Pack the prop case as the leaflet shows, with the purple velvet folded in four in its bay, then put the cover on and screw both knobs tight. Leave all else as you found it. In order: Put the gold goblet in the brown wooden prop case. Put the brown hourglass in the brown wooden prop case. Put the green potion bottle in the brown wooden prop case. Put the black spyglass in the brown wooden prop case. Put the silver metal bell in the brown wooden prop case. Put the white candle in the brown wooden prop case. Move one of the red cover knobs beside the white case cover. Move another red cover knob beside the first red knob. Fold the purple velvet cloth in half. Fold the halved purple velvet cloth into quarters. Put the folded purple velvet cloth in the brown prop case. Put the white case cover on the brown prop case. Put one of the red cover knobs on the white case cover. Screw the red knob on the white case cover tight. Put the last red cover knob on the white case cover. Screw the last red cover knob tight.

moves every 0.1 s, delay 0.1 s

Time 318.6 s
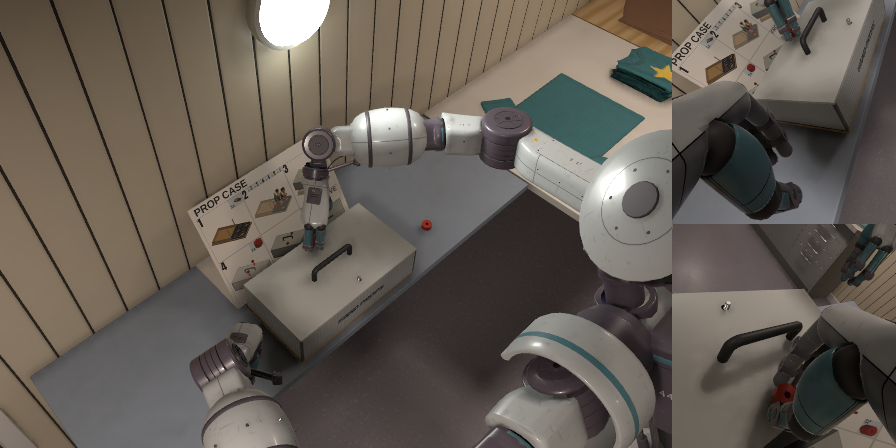C550 R493823506500600499481499402019t522537653i530576655m506577655e604761533 L460815411500600500498500400034t521469654i530415655m506414655e509746286

R497500503
R500500502
R501501502
hold
R500502501m501494498
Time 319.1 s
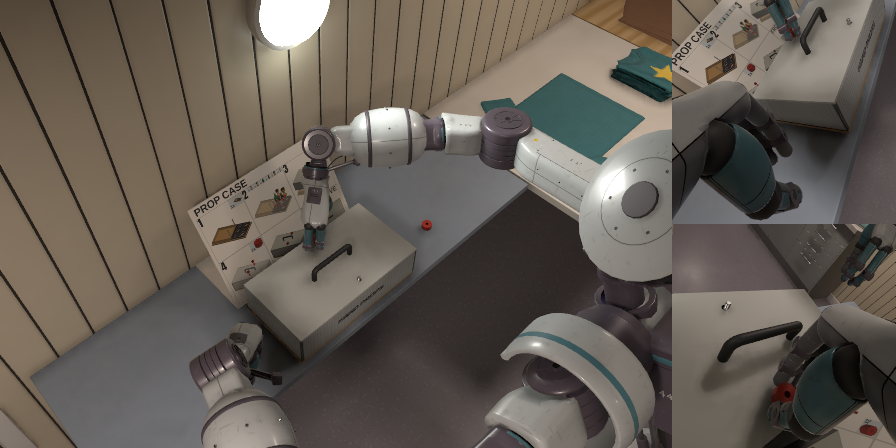C550 R493823506500600499481499402019t522538653i530576655m506578655e604761533 L460815411500600500498500400034t521469654i530415655m506414655e509746286

hold
R500503501
hold
R501502501
R501502500
hold
R500502501
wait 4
R501501501
R502500502
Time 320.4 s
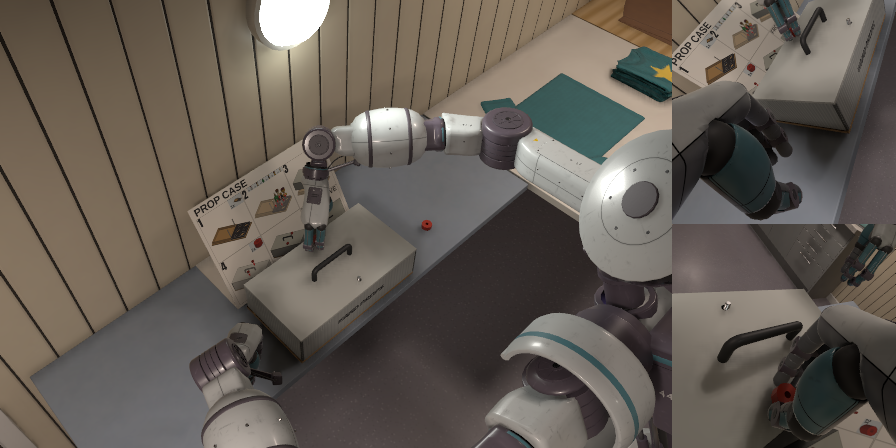C550 R493823506500600499481499402019t521537653i530576655m506578655e604761533 L460815411500600500498500400034t521469654i530415655m506414655e509746286

hold
R502499501
R503499501t502514497
R502499501
R501500501
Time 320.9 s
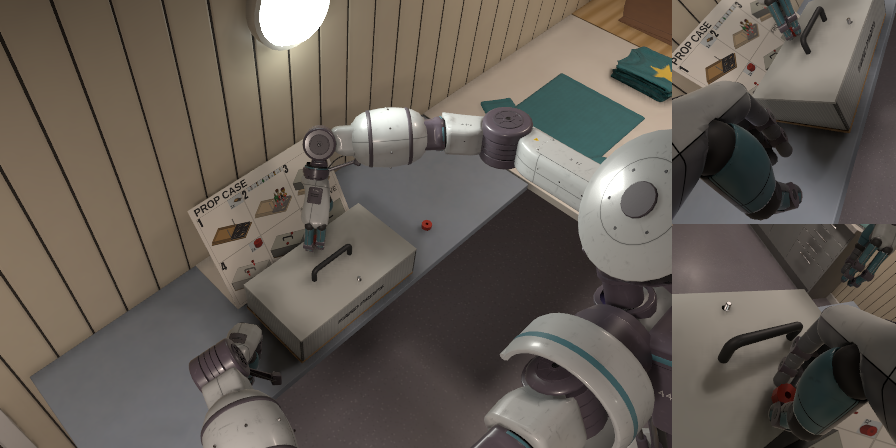C550 R494823506500600499481499402019t521537653i530576655m506578655e604761534 L460815411500600500498500400034t521469654i530415655m506414655e509746286

R500502501
hold
R501503501
R502503501
R503501501
